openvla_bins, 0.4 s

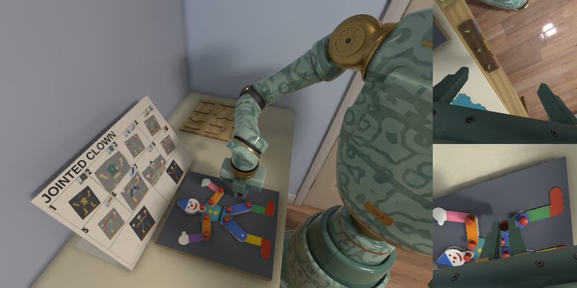R 69 143 625, 1 67 75, 94 24 -23, 13. L 211 307 297, -1 72 69, 53 59 -61, 110. Base. Camera 603, 1 -72 -69

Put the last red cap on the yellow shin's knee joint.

128 176 81 128 128 128 0 128 128 128 128 128 128 255 128 128 128
